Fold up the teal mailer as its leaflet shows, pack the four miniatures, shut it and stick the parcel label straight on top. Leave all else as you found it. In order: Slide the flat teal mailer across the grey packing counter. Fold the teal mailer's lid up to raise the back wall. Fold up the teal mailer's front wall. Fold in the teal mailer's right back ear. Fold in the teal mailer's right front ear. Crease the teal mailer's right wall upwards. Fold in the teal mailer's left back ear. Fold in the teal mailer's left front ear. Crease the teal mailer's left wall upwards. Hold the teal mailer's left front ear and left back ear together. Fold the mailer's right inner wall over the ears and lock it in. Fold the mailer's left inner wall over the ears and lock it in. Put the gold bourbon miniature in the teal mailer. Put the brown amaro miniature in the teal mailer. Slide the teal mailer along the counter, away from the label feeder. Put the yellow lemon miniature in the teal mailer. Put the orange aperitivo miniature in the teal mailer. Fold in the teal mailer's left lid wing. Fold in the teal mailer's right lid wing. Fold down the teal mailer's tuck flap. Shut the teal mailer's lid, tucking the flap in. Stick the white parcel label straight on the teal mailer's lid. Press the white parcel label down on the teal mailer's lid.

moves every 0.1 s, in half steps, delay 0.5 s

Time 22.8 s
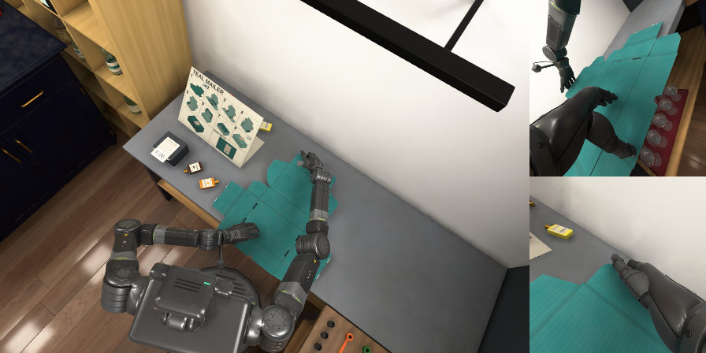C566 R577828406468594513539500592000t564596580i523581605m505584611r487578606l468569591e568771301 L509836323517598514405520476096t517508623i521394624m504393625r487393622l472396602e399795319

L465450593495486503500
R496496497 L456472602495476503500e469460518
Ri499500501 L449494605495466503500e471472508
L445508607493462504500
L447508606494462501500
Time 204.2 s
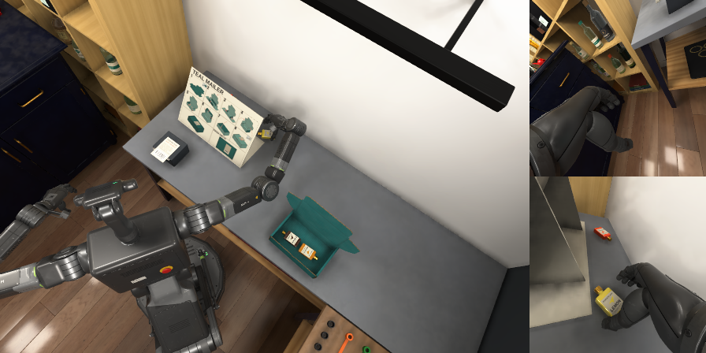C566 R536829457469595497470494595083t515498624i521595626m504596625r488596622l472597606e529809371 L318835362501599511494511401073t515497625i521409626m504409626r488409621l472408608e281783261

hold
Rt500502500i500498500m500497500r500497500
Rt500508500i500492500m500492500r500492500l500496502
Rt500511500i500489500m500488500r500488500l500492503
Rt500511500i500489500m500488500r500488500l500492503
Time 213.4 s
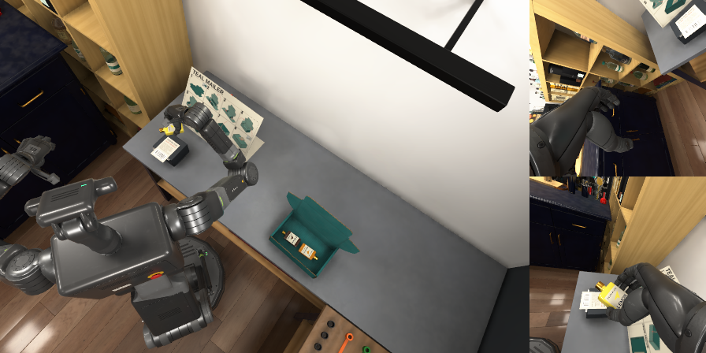C566 R435760414470595489450494586043t515518624i521578625m505574624r488571622l473572610e505775372 L330755374460590514476504403073t515497625i521409626m504409626r488409621l472408608e289749302

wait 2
B500500499
B500501495
B500503490
B500505484
R498496496 B500507479
B500509474
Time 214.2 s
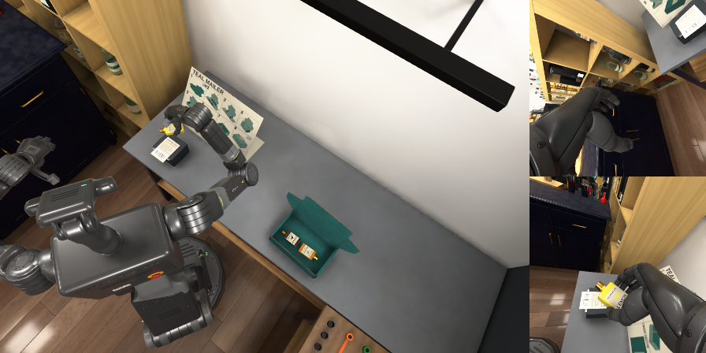C566 R435760414470595489450494586043t515518624i521578625m505574624r488571622l473572610e505776371 L330755374460590514476504403073t515497625i521409626m504409626r488409621l472408608e289749301

B499510468
B499512463
B500513458
B500515454
R499498498 B500516449
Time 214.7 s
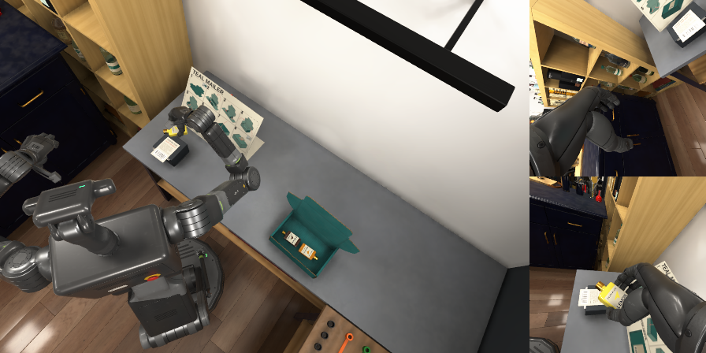C566 R440760412469595491455494589043t515518624i521578625m505574624r488571622l473572610e507776365 L332755378460590516470504405073t515497625i521409626m504409626r488409621l472408608e287749308

B500518444
B501519439
B500520436
B500521433
B500522429
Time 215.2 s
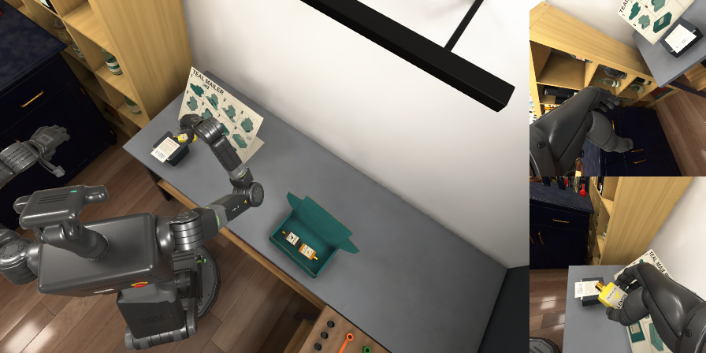C566 R450760405468595496468494594043t515518624i521578625m505574624r488571622l473572610e510776352 L339755387463590522457504410073t515497625i521409626m504409626r488409621l472408608e285749321

B501523426
B501524422
B501525420
B500526417
B500527416
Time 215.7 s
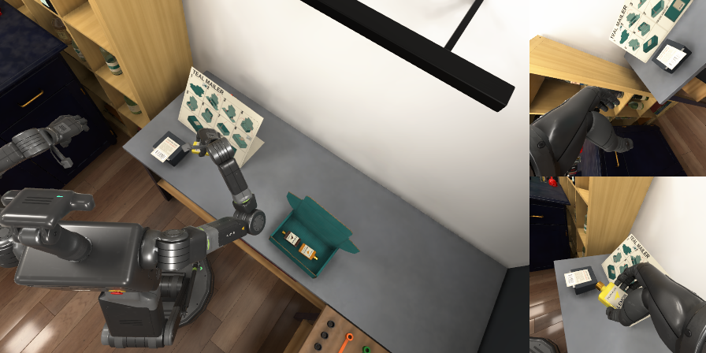C566 R465760391468595503490493599043t515518624i521578625m505574624r488571622l473572610e511776326 L352755399469590529438504422073t515497625i521409626m504409626r488409621l472408608e285749347

B501528413
B501528411
B501527412
B501528410
B501529410
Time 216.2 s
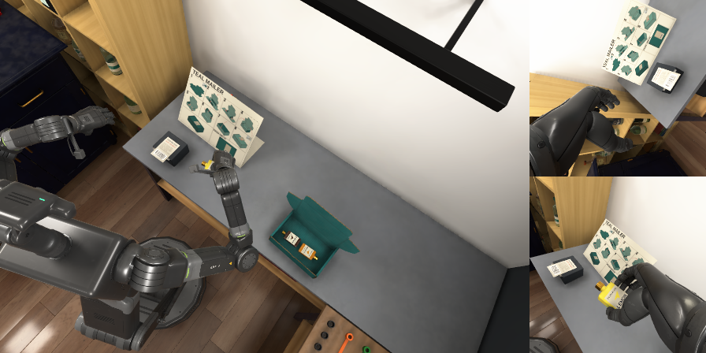C566 R478760370470595512519494598043t515518624i521578625m505574624r488571622l473572610e505776295 L373755409479590537418504443073t515497625i521409626m504409626r488409621l472408608e293749378

B501528410
B501528410
B501528410
B501528411
B501528412
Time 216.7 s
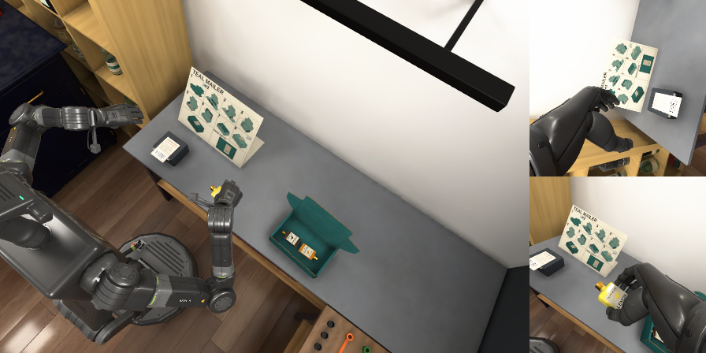C566 R486760340476595522552493585043t515518624i521578625m505574624r488571622l473572610e482776258 L400755413493590542403504475073t515497625i521409626m504409626r488409621l472408608e317749414

B500527415
B500527415
B501525418
B501525422
B501524423
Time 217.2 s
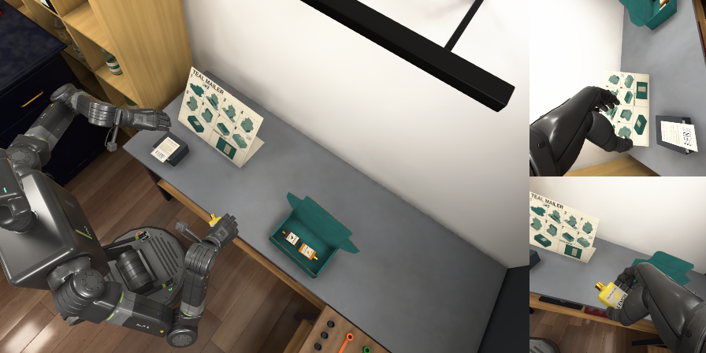C566 R484760314484595528574493567043t515518624i521578625m505574624r488571622l473572610e459776239 L423755409505590542400504504073t515497625i521409626m504409626r488409621l472408608e341749433

B500523427
B500522430
B500521433
B500520437
B500518442
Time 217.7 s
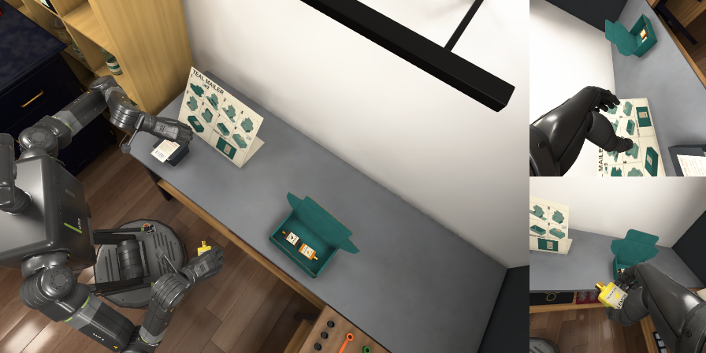C566 R474760290492595531591493542043t515518624i521578625m505574624r488571622l473572610e428776225 L444755399518590539406504533073t515497625i521409626m504409626r488409621l472408608e373749445

B500517446
B500516450
B500514455
Rt503516498m499496499 B500512460
B500511465
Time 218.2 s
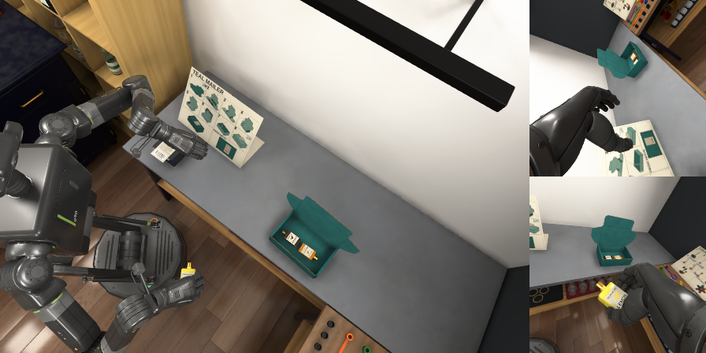C566 R459760272501595532598493517043t515518624i521578625m505574624r488571622l473572610e395776221 L459755384527590533418504557073t515497625i521409626m504409626r488409621l472408608e406749448

B500510470
B500508475
B500506481
B500504486
Rt501516497 B500503492
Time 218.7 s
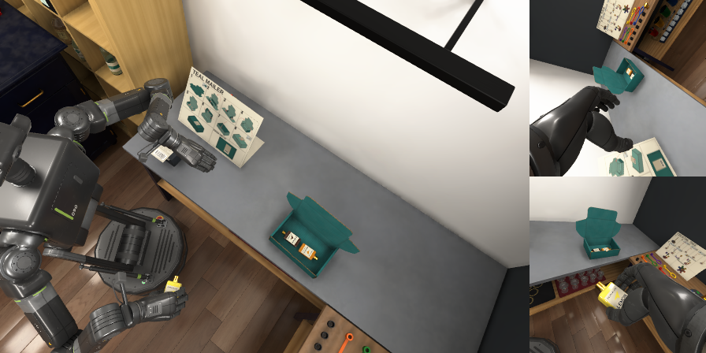C566 R449760263506595532600494501043t516518625i521578625m504574624r488571622l473572610e377776223 L466755374532590528428504569073t515497625i521409626m504409626r488409621l472408608e424749445

hold
hold
L500498504t500502500i500498500m500498500r500498500l500498500
L510498524t500505500i500495500m500495500r500495500l500495499
L524496551501502497500
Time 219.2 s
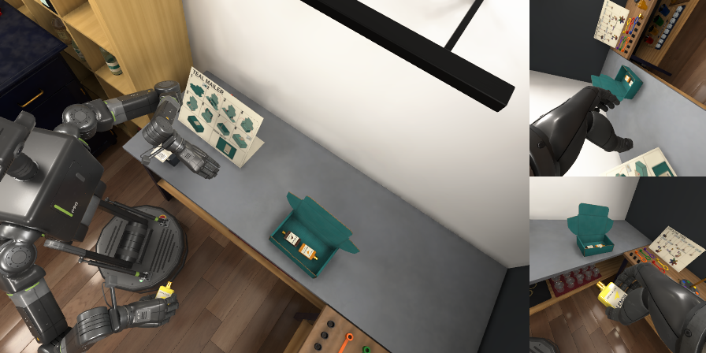C566 R444760259508595531600494494043t516518625i521578625m503574624r488571622l473572610e370776224 L469755370534590526433504574073t515497625i521409626m504409626r488409621l472408608e431749443

L536496578503504496500
L545496596503504496500
L549494603503504496500
L552494604502504495500
L550494600502504495500
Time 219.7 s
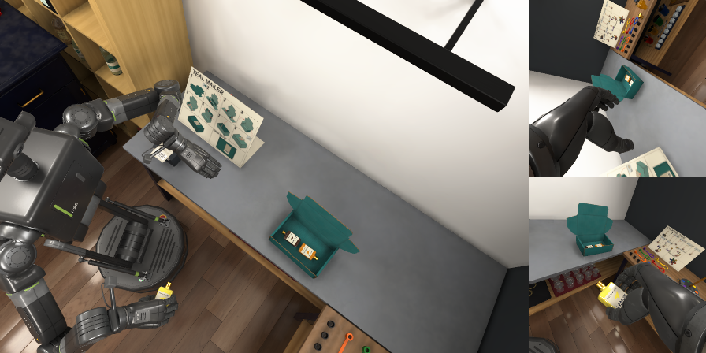C566 R444760259508595531600494494043t515518625i521578625m503574624r488571622l473572610e370776224 L471755372534590526433504574079t515500625i521406626m504406626r487406621l472404607e430749445

L549494599504504495500
L550494600504504495500
L550496600504504495500
Rt500516497m501496499 L550496600503504496500
L550494600503504496500
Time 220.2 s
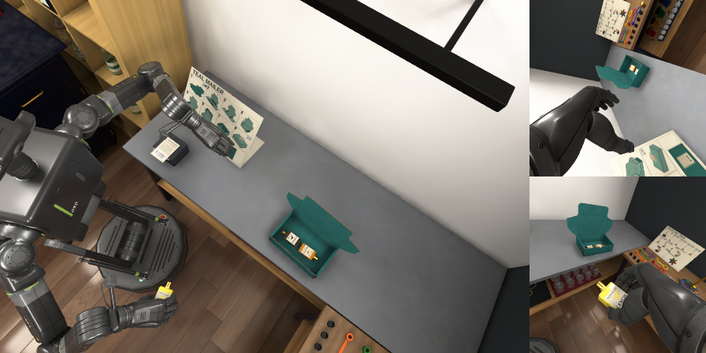C566 R444760260508595531600494494043t515518625i521578625m503574624r488571622l473572610e370776224 L483754398538588527436505577083t515502625i521404626m504404626r487404621l473405607e411743463

L550494600502504495500
L550494600503504494500
L550494600504504495500
L549496599504504495500
L552496599504504495500
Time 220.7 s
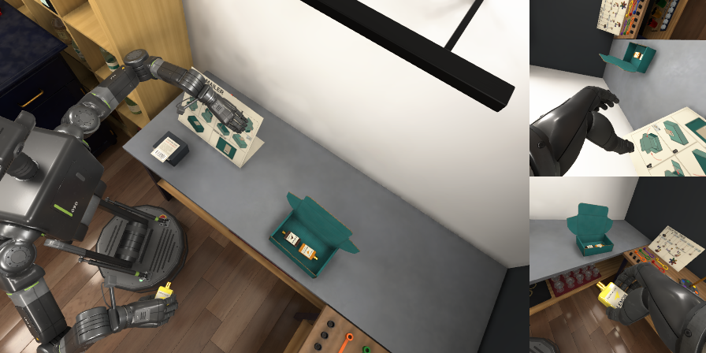C566 R444760260508595531600494494043t515518625i521578625m504574624r488571622l473572610e370776224 L495753421542587528439504579083t515502625i521404626m504404626r487404621l473405607e403738469

L549494599504504495500
L544494601504504495500
L531494603504506495500
L502494605503508496500
Rt503516497i500489499 L473494604503510496500
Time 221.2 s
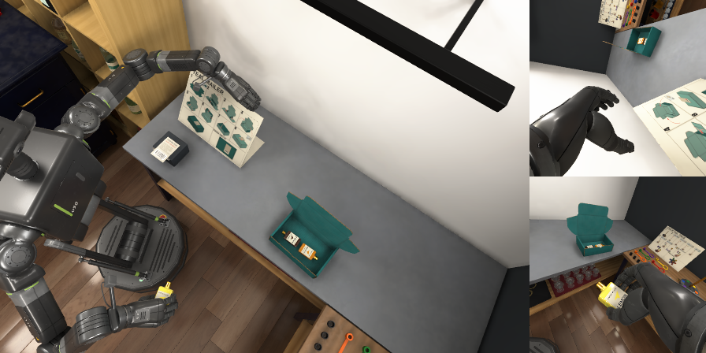C566 R444760260508595531600493494043t514518625i521578625m504574625r488571622l473572610e370776224 L509753449546584528442505581083t515502625i521404626m504404626r487404621l473405607e404739468

L443496595504510498500
L425496586502510499500e442476532
L414496578500510500500
L409496576500510500500
L412498573501512502500
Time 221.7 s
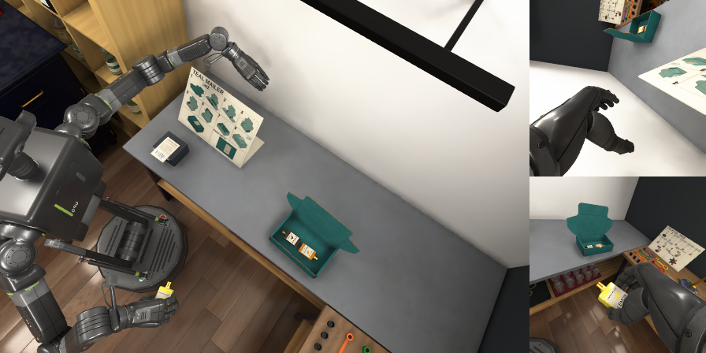C566 R444760260508595531600494494043t514518625i521578625m504574625r488571622l473572610e370776224 L514752475551582526447505585083t515502625i521404626m504404626r487404621l473405607e410739465

L416496573501512502500
L419498569500512500500
L423498565500510500500
L434498555500508500500
L450498542501506502500
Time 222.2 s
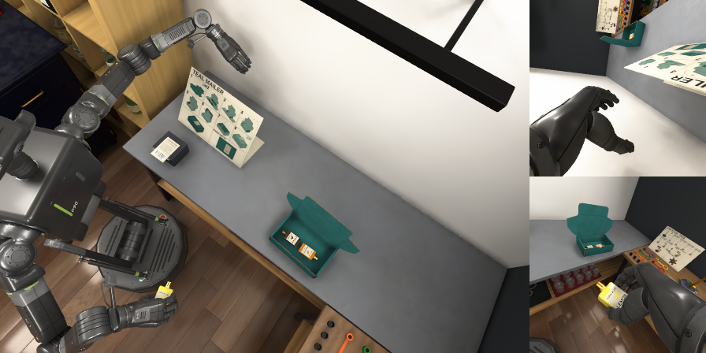C566 R444760260508595531600493494043t515518625i521578626m504574625r488571622l473572610e370776224 L493752495553582522455505589083t515502625i521404626m504404626r487404621l473405607e395732473

L471498522
hold
hold
L500498496500500500500
hold
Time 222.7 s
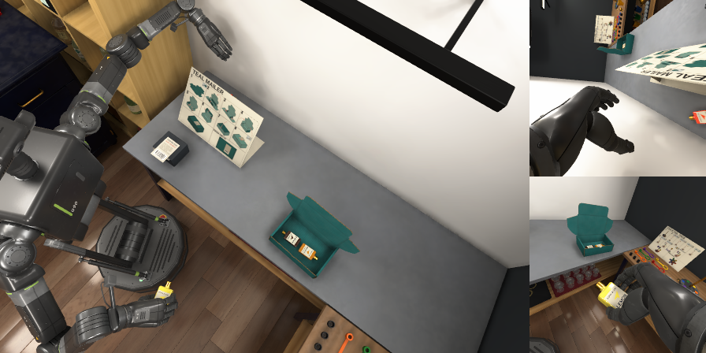C566 R444760260508595531600493494043t515518625i521578626m504574625r488571622l473572610e370776224 L477752509555581518463505593083t515502625i521404626m504404626r487404621l473405607e390727474

hold
R499500498 L501500497
R499508498e497504495 L501506497e500508500
R501518497e494510489 L500516496e500518500
R501528497e494518488 L498526496e500528500
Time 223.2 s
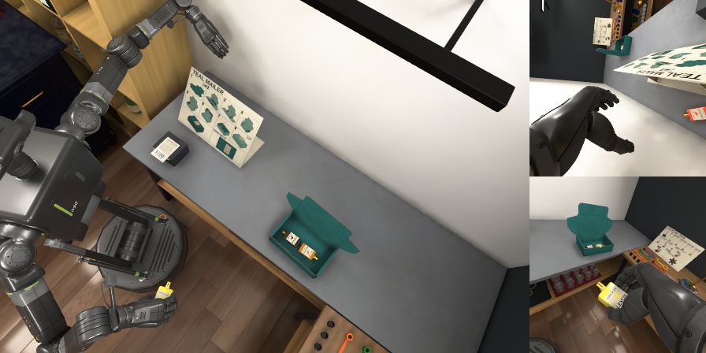C566 R444760260508595531600493494043t515518625i521578626m504574625r488571622l473572610e370776224 L475752512555582518464504593083t515502625i521404626m504404626r487404621l473405607e390727474

R501534497e496526488 L498534496e500536500
R499542498e494534489 L499542498e498538501
R499552498e493542490 L501552497e494534501
R501558497e491544491 L501554497e490528503
R501556497e493544490 L500552496e494530501
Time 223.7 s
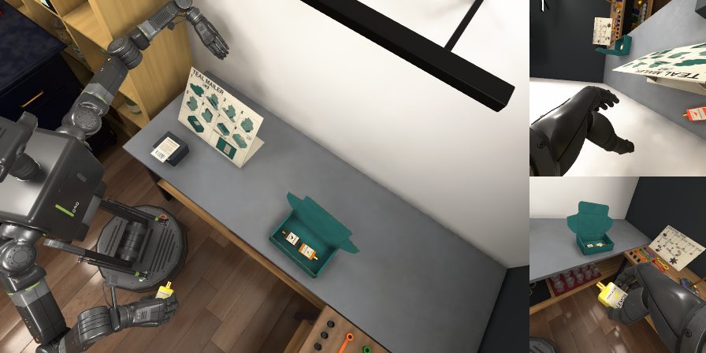C566 R444764260508595531600494494043t515518625i521578626m504574625r488571622l473572610e369778223 L475755511555582517464504593083t515502625i521404626m504404626r487404621l473405607e391730474

R501552497501500502500e497544490 L500548496e496534500
R501548497e500542491 L500546496e500538500
R501548497e500542491 L501548497501500502500e500538500
R501544497e503542492 L501544497e502538499
R501546497e503542492 L501544497e502538499
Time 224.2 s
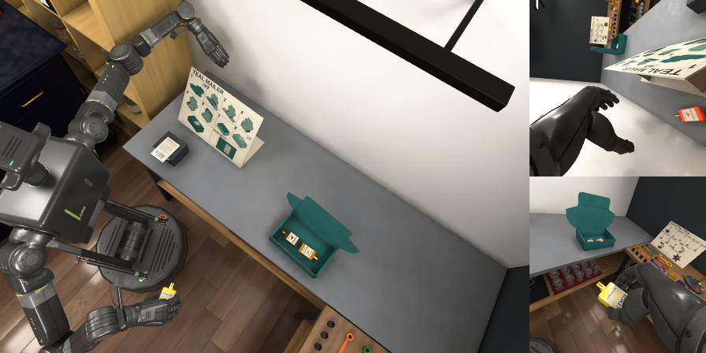C566 R444777260508595531600494494043t515518625i521578626m504574625r488571622l473572610e366788220 L475768512555582518463504593083t515502625i521404626m504404626r487404621l473405607e389739475

R501544497e503542492 L501540497e502540499
R501546497e500542491 L501544497e502540499
R501544497e502540490 L499544498e502538499
R501546497e502542490 L499546498e502540499
R501544497e503540489 L501542497e502542499
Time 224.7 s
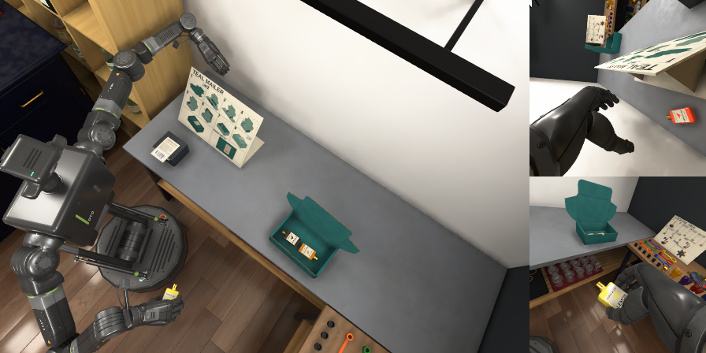C566 R444787260507595531600494494043t515518625i521578626m504574625r488571622l473572610e366796219 L475779511554582518464504593083t515502625i521404626m504404626r487404621l473405607e389746475

R501542497e505540488 L501540497e502542499
R499544498e505540488 L499542498e504544498
R499550498501500502500e503544489 L499548498e504546498
R499546498e505540488 L501544497e504546498
R501546497e502540487 L499544498e504546498
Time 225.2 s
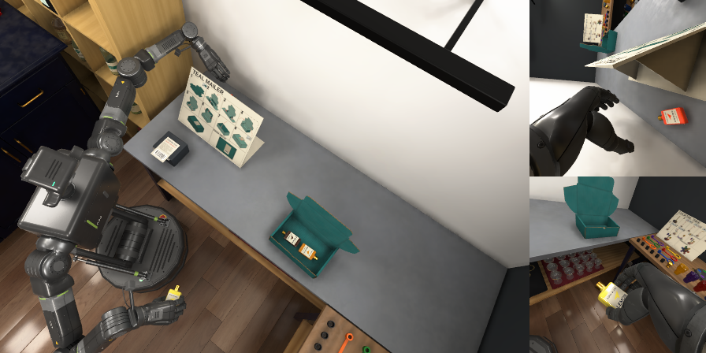C566 R444799260507595531600494494043t515518625i521578626m504574625r488571622l473572610e366807216 L475791511554582518464504593083t515502625i521404626m504404626r487404621l473405607e389756474

R501542497e504540487 L498542496e504546498
R499544498e504540487 L500544496e505548497
R499544498e503540485 L499544498e505552497
R499546498e501538484 L499544498e505554497
R499542498e501536484 L497542499e505554497
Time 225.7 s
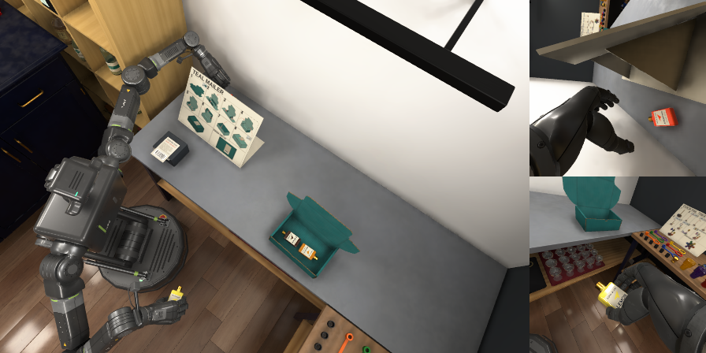C566 R444812260507595531600495494043t515518625i521578626m504574625r488571622l473572610e367819213 L475803511554582518463504593083t515502625i521404626m504404626r487404621l473405607e390769474

R497536499e502532483 L497536499e505552497
R497530499499500498500e504526482 L497530499e507552496
R497522499e505518479 L496520497e507548496
R497512499e499504485 L496510497499500498500e505538497
R497500499e493494490 Le503520496
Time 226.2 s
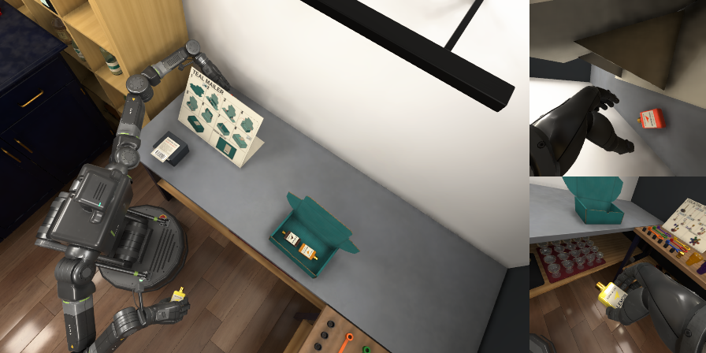C566 R444823260507595531600495494043t515518625i521578626m504574625r488571622l473572610e368829209 L475815511554582518464504593083t515502625i521404626m504404626r487404621l473405607e390781473

Re493492495
hold
hold
hold
L500502500
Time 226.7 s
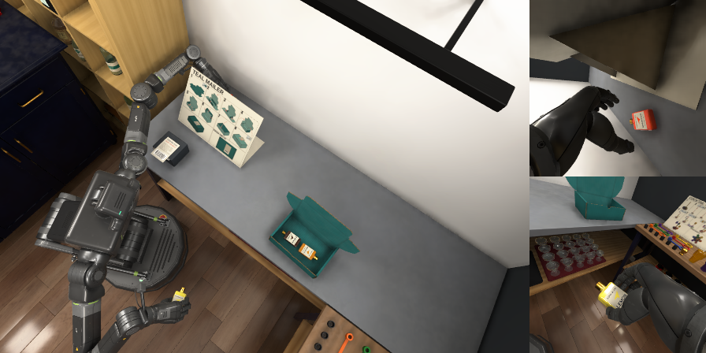C566 R444828260508595531600494494043t515518625i521578626m504574625r488571622l473572610e368832205 L475819511555582517464505593083t515502625i521404626m504404626r487404621l473405607e391791472

L507514501502504499500
L517532502503508496500
L522550502503510496500
L519558502503508496500
L511554499
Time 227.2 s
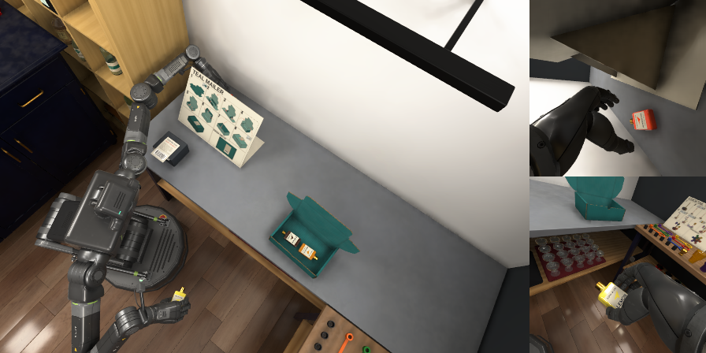C566 R444828260507595531600494494043t515518625i521578626m504574625r488571622l473572610e368831205 L475819511555582518464505593083t515502625i521404626m504404626r487404621l473405607e391791472

L502544499
L497532499
L497524499
L499514498
hold
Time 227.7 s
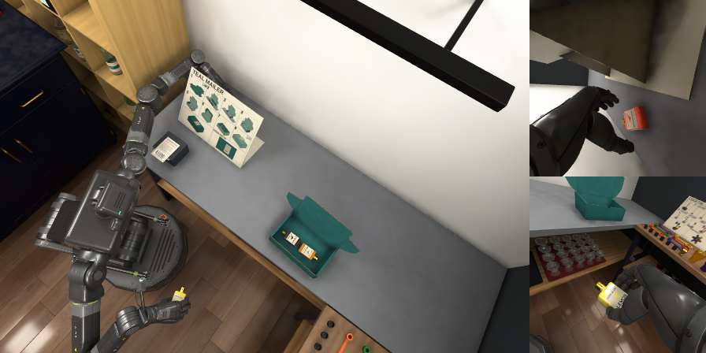C566 R444828260507595531600494494043t515518625i521578626m504574625r488571622l473572610e368831205 L479830512558580516469504595083t515502625i521404626m504404626r487404621l473405607e396795472

hold
R499500498501500497500 Lt500498500m500502500r500503500l500503501
Lt500493500i500506500m500507500r500509500l500508502
Lt500489500i500510500m500511500r500513500l500511502
Lt500490499m500511499r500512500l499504500
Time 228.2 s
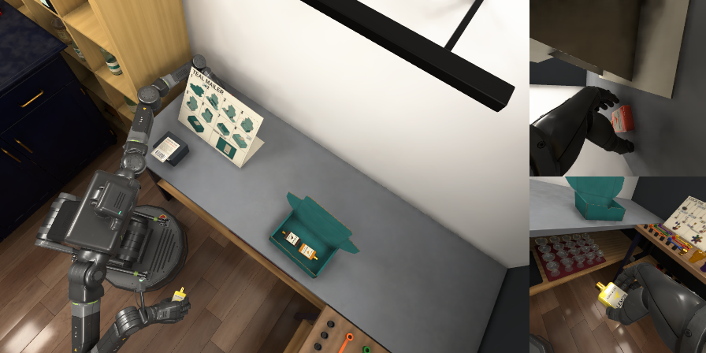C566 R444828260507595531600494494043t515518625i521578626m504574625r488571622l473572610e368831205 L479837512558580516469504595083t515502625i521404626m504404626r487404621l473405607e396796473

R497498499 Lt500491499i500509499m500505499r500505500
Lt500497500i500502500m500505500r500503500l500501499
Lt500497500i500503499l500502500
Li500501500m500501500
Lt500492500i500504500m500501500r500504500l500503500
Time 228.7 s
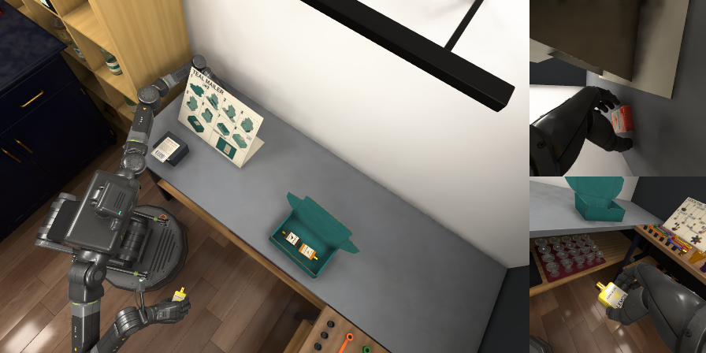C566 R444828260508595531600493494043t515518625i521578626m504574625r488571622l473572610e367832206 L479837512558580516469504595064t515493625i521413626m504414626r488416621l473416610e396796473

Lt500485499i499508500m500504499r500501500l500501500
Lt500487499r500504500l500504500
Lt501486498i500507499m500506499
L499494498i500506499m500507499
L499484498t500486498i500509499m500510499r500504500l500504500
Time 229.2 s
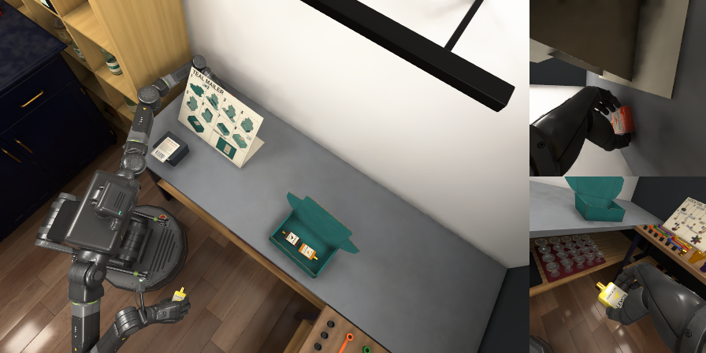C566 R444828260508595531600493494043t515518625i521578626m504574625r488571622l473572610e367832206 L479837512558580516469504595055t515488624i521417625m504418625r488419621l473417609e396796473

L497472499r500504500l500504500
L497452499t500485497i500509499r500504500l500504500
L497440499m500509498r500503500l500503500
L499454498
L499478498
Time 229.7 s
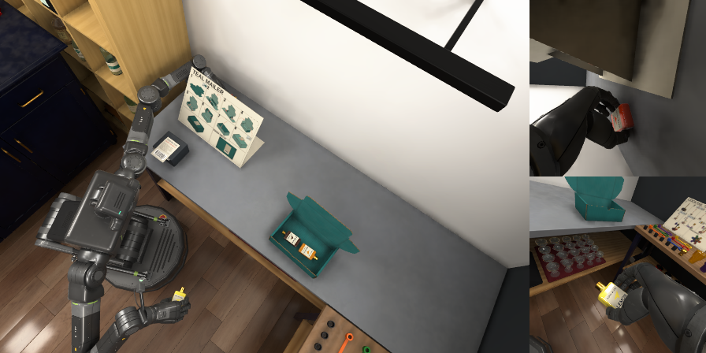C566 R444828260508595531600493494043t515518625i521578626m504574625r488571622l473572610e367832206 L479836512558580516469504595044t516480624i521423625m504419625r488423621l473422609e396796473

hold
hold
hold
Lt499484497
hold
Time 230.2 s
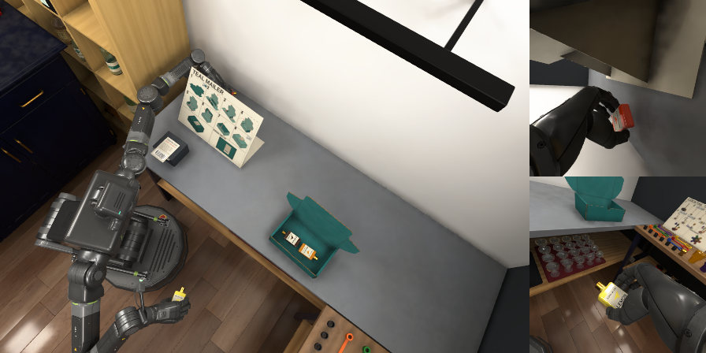C566 R444828260508595531600493494043t515518625i521578626m504574625r488571622l473572610e367832206 L479827512558580516469504595044t516481624i521424625m504420626r488428621l473426609e397795472

L498494496
L499494494
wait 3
R499496498 L497494499
R496488497e494480497 L497486499499500498500t498484497m501509498e500494500
R496478497e487462496 L497476499e498486501
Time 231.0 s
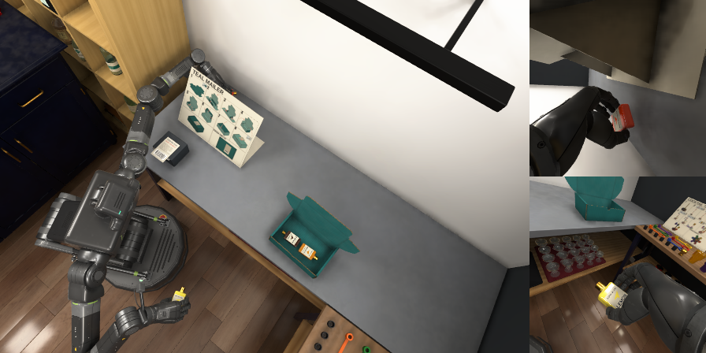C566 R444828260508595531600493494043t515518625i521578626m504574625r488571622l473572610e367832206 L479827512558580516469504595044t516481624i521424625m504420626r488428621l473426609e397795472

R495466498e483450498 L496466500e496474502
R495460498499500498500e482444500 L496458500e495464503
R497452499e485440501 L495452498e495458503
R499444498e488434502 L498444496499500498500e497456504
R499438498e492432502 L499438498e499454503
R498442496t501516497i499488498e490436503 L499440498e501452502
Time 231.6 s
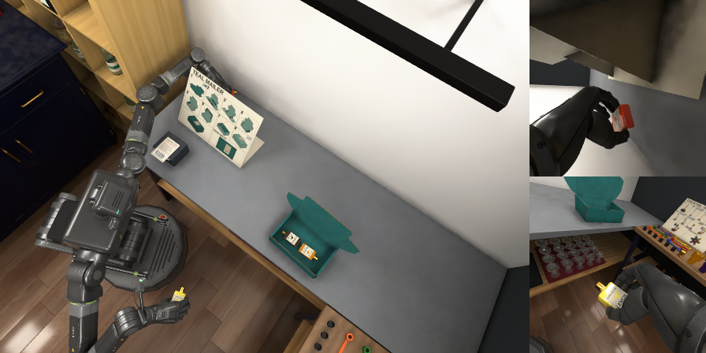C566 R444825260508595531600493494043t515518625i521578626m504574625r488571622l473572610e366829205 L480824512558580515469504595044t515481624i521424625m504420626r488428621l473426609e397794473

R498450496e491444505 L499448498e500452500
R499454498e492450506 L499452498e500454500
R499454498e492452506 L499452498e500454500
R499452498e492450506 L499450498502500499500e500452500
R499452498e494450505 L499452498e502452499
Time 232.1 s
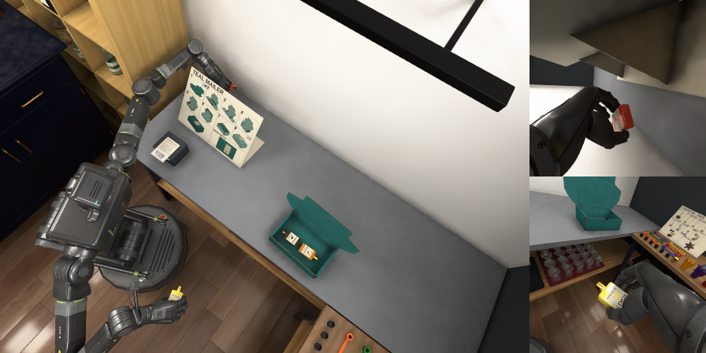C566 R444812260509595531600492494043t515518625i521578626m504574625r488571622l473572610e363813205 L479811512559579515469505595044t515481624i521424625m504420626r488428621l473426609e396784473

R500452500e496450505 L499448498e504454498
R499454498e496452505 L501452497e504456498
R501458497e496456505 L501454497500500500500e504458498
R501460497e497458506 L501458497e504458498
R501456497e498456505 L501452497e505458497
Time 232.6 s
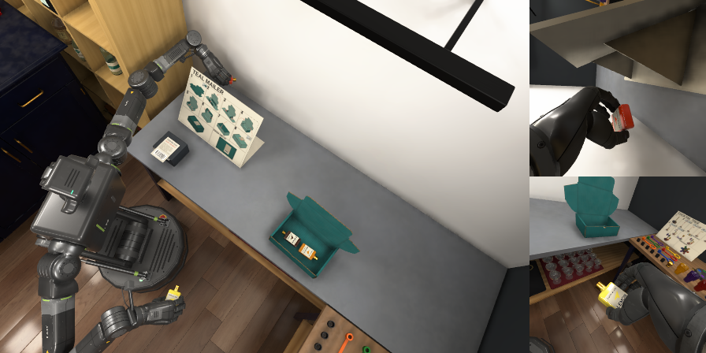C566 R443800260509595531600492494043t515518625i521578625m504574625r488571622l473572610e361800206 L479799512559579515470505595044t515481624i521424625m504420626r488428621l473426609e396772473

R499456498e498456505 L501454497t501484497e505458497
R501458497e497456504 L499456498e504460498
R501460497e497458504 L499458498e504460498
R501460497e497460504 L499458498501500502500e504462498
R501462497e497460504 L500460496e505462497
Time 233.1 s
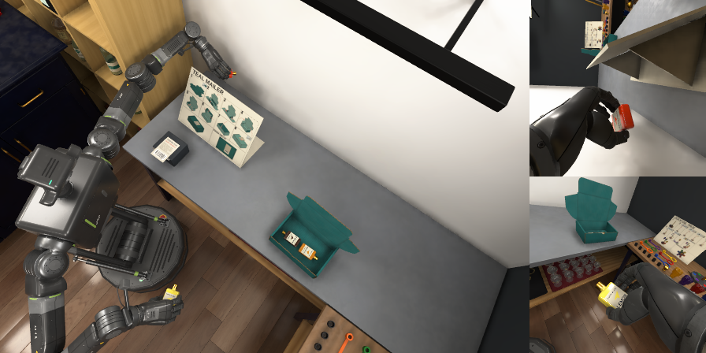C566 R443789260509595531600492494043t515518625i521578625m504574625r488571622l473572610e360788208 L479788512559579515470505595044t515481624i521424625m504420626r488428621l473426609e396761473

R501460497e497458504 L501458497e505462497
R501458497e499456503 L501456497e505460497
R499458498e500458504 L501456497e505460497
R499458498501500502500e499458503 L501456497e505460497
R501460497e499456503 L501456497e505460497
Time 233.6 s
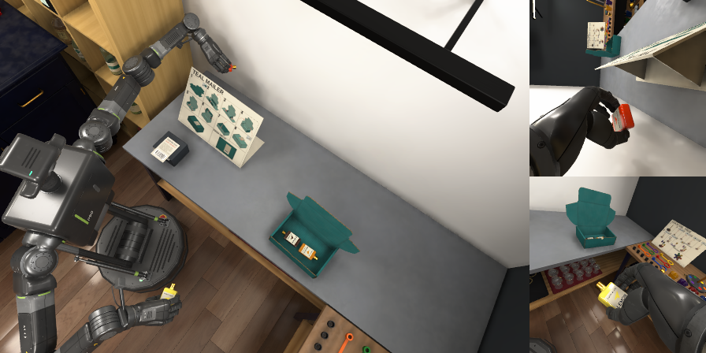C566 R444778260509595531600492494043t515518625i521578625m504574625r488571622l473572610e359776209 L479777512559580515470504595044t516481624i521424625m504420626r488428621l473426609e397749472

R501460497e499456503 L501456497e505460497
R501458497e499456503 L500456496e505458497
R501458497e496454502 L501458497e504458498
R501464497e494454501 L499462498e502460499
R499476498e494466501 L499472498e502472499
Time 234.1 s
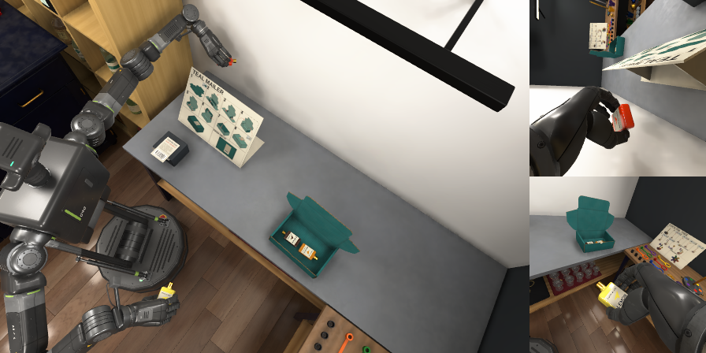C566 R444768260508595531600493494043t515518625i521578625m504574625r488571622l473572610e358765210 L479767512559580515470504595044t516481624i521424625m504420626r488428621l473426609e399739472

R499484498e496480500 L498482496
hold
hold
R498498496
L499494498
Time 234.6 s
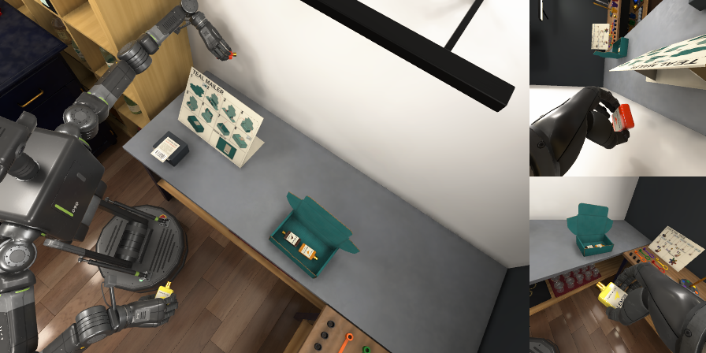C566 R444759260508595531600493494043t515518625i521578625m504574625r488571622l473572610e357754210 L479758512559580515470504595044t516481624i521424625m504420626r488428621l473426609e399730471

hold
hold
L512496485501498502500
L529494469500496500500
L550494449500494500500
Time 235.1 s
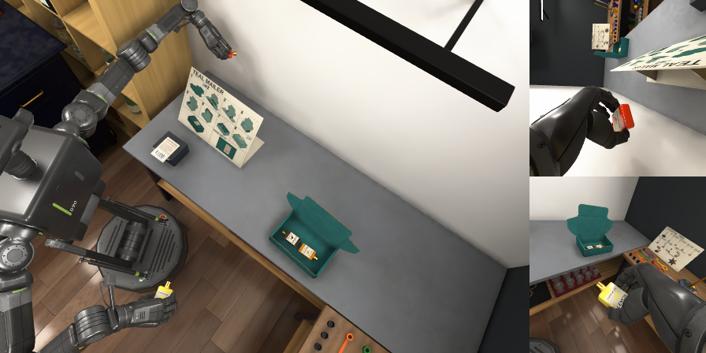C566 R444759260508595531600493494043t515518625i521578625m504574625r488571622l473572610e357754210 L479757512559580515470504595044t516481624i521424625m504420626r488428621l473426609e399729471

L568492435500490500500
L582490424500488500500
L586490419500488500500
L590492417499490498500
L588492418499488498500
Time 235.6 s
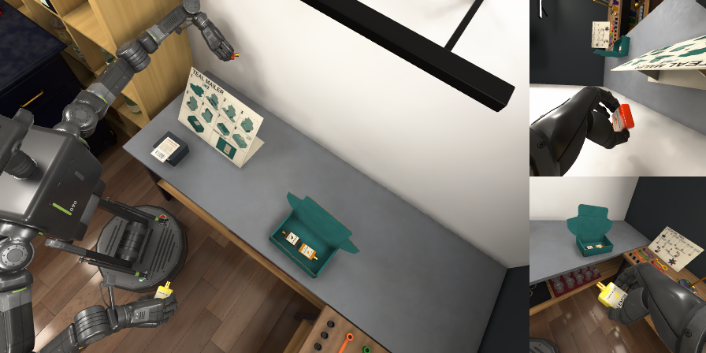C566 R444759260508595531600493494043t515518625i521578625m504574625r488571622l473572610e357754210 L485757507558580517467504594044t516481624i521424625m504420626r488428621l473426609e398730472

L586492417499488498500
L580490416502488499500
L568492406500486500500
L548494396496482502500
L519496389494480505500
